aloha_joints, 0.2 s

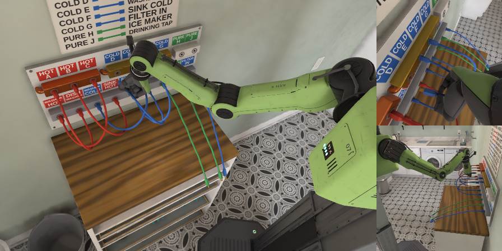R joints 46 13 71 -106 147, 667 -314 1156, 68 11 -72, -62 -45 -65, 0, tips 17 37 106, 19 53 108, 6 45 63, -10 43 56. Torso joints 920. Base. Camera 492 350 1904, -6 -60 -80, -99 -8 13
[0.806, 0.229, 1.241, -1.857, 2.564, 0.00, 0.017, 0.037, 0.106, 0.019, 0.053, 0.108, 0.006, 0.045, 0.063, -0.010, 0.043, 0.056, 0.920, 0.000, 0.000, 0.000]

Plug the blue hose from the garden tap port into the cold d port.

[0.871, 0.253, 1.083, -1.811, 2.625, 0.00, 0.022, 0.061, 0.088, 0.025, 0.030, 0.089, 0.006, 0.044, 0.063, -0.010, 0.043, 0.056, 0.920, 0.000, 0.000, 0.000]
